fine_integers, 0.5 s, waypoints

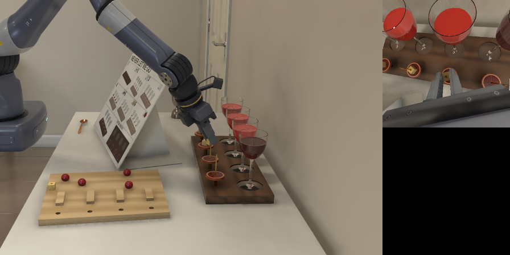R 663 -148 934, 46 20 -87, 40 -92 0, 16. Base. Camera 500 -1331 1348, 9 95 -31, 100 -8 3
66325,-14831,93382,-28720,-6038,-7718,1619,0,0,0

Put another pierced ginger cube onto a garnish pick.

66319,-14820,89490,-28726,-6046,-7736,934,5,9,0
